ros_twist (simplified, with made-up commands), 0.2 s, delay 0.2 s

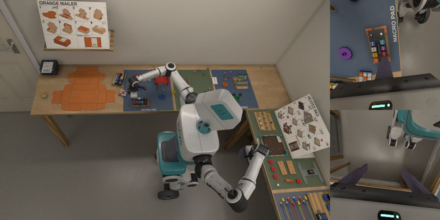R 304 -218 1064, 0 0 -100, 0 100 0, 128. L -345 404 852, 0 0 -100, -1 -100 0, 0. Base. Camera -340 -582 2394, 13 50 -86, 99 -9 10

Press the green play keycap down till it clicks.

right_twist: {linear: {x: 0.000, y: 0.000, z: 0.000}, angular: {x: 0.00, y: 0.00, z: 0.00}}
right_gripper: {position: 0.128}
left_twist: {linear: {x: 0.000, y: 0.000, z: 0.000}, angular: {x: 0.00, y: 0.00, z: 0.00}}
left_gripper: {position: 0.000}
cmd_vel: {linear: {x: 0.000, y: 0.000}, angular: {z: 0.00}}
